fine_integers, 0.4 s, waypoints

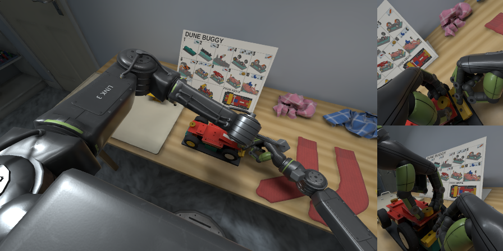R 441 -62 64, -5 85 -52, 89 28 37, 0, tips 21 44 80, 18 42 122, 6 43 75, -10 40 66, -22 39 60. L 444 -36 98, -1 0 -100, -100 9 1, 23, tips 18 -26 124, 24 -64 124, 6 -63 124, -10 -41 57, -22 -40 52. Base. Head 22 55. Camera 89 28 625, 53 22 -82, 38 -93 0
44124,-6174,6362,-11973,-20218,-10915,0,2088,4427,8038,1829,4193,12162,569,4310,7461,-979,4025,6623,-2240,3895,5960,44388,-3580,9818,21113,-23136,-159,2273,1832,-2607,12405,2389,-6447,12434,583,-6313,12417,-965,-4121,5722,-2203,-4030,5187,0,0,0,3884,9546

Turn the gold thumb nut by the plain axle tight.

44062,-6514,5764,-12048,-20255,-10823,0,2091,4375,7974,1930,3638,11912,592,4356,7492,-977,4026,6614,-2239,3896,5952,44353,-3474,9793,29127,-11672,-172,2113,1876,-2724,12383,2388,-6461,12433,581,-6328,12415,-974,-4124,5720,-2116,-4064,5136,-6,-4,-1,3878,9545
